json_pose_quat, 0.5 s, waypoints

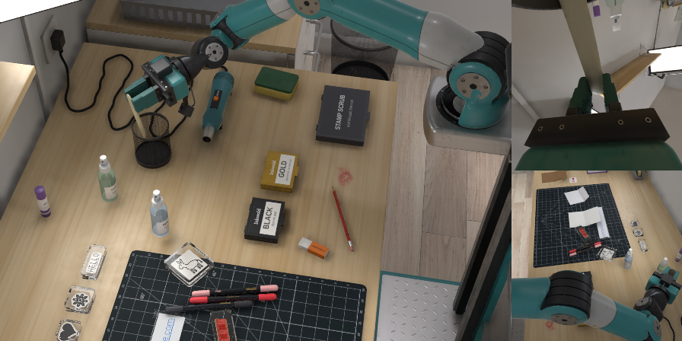R 907 -34 952, 69 70 -18, -71 70 0, 21. Camera 460 1178 2189, 10 -65 -75, -99 -17 1
{"arm": {"position": [0.907, -0.034, 0.952], "rotation": [0.593, -0.296, 0.707, 0.245], "gripper": 0.021}}

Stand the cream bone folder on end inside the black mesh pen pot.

{"arm": {"position": [0.907, -0.034, 0.897], "rotation": [0.594, -0.296, 0.707, 0.244], "gripper": 0.000}}
